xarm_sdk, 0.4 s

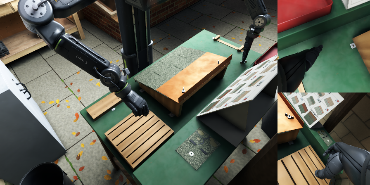R 370 -382 1001, -1 1 -100, 96 29 0, 29, tips 12 10 104, 13 68 105, 5 36 62, -8 34 56, -18 33 50. L 375 365 894, -68 -38 -63, -65 -8 76, 25, tips 47 -87 62, 22 -120 81, 5 -130 85, -15 -121 82, -33 -103 72. Base. Camera 724 -628 1625, -53 38 -76, 65 76 -8
right.set_servo_cartesian([370.2, -382.3, 1001.0, -179.8, -0.5, 106.9])
right.set_gripper_position(310)
right.move_thumb(12.2, 10.2, 104.4)
right.move_index(12.8, 68.1, 105.2)
right.move_middle(5.4, 36.3, 62.5)
right.move_ring(-8.4, 33.6, 55.5)
right.move_little(-17.5, 33.0, 49.8)
left.set_servo_cartesian([374.5, 365.5, 894.0, 129.7, -11.1, -70.2])
left.set_gripper_position(262)
left.move_thumb(46.5, -87.5, 62.4)
left.move_index(22.2, -120.1, 81.3)
left.move_middle(5.1, -129.7, 84.6)
left.move_ring(-14.7, -121.3, 81.9)
left.move_little(-33.2, -103.1, 72.0)
base.move(0.0, 0.0, 0.0)

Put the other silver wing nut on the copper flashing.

right.set_servo_cartesian([370.4, -381.8, 1001.2, -179.8, -0.4, 106.9])
right.move_thumb(12.2, 10.3, 104.4)
right.move_index(12.8, 68.2, 105.2)
right.move_middle(5.4, 36.1, 61.6)
right.move_ring(-8.5, 33.5, 54.8)
right.move_little(-17.3, 33.0, 50.0)
left.set_servo_cartesian([372.9, 367.2, 901.0, 128.7, -10.5, -69.6])
left.set_gripper_position(257)
left.move_thumb(47.4, -87.2, 62.0)
left.move_index(22.2, -119.8, 81.8)
left.move_middle(-4.0, -127.7, 85.7)
left.move_ring(-14.7, -121.5, 81.8)
left.move_little(-33.2, -103.2, 71.9)
base.move(-0.2, 0.1, 0.0)
